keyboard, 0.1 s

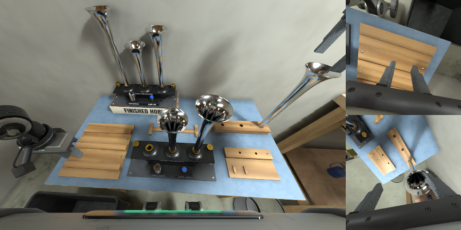R 399 136 299, 0 100 0, 38 0 93, 99. L -365 419 148, 0 100 0, -100 0 -2, 36. Base. Head 0 52. Camera 517, 0 78 62, 100 0 0

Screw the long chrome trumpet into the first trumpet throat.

R> d12 r1 w5 q5
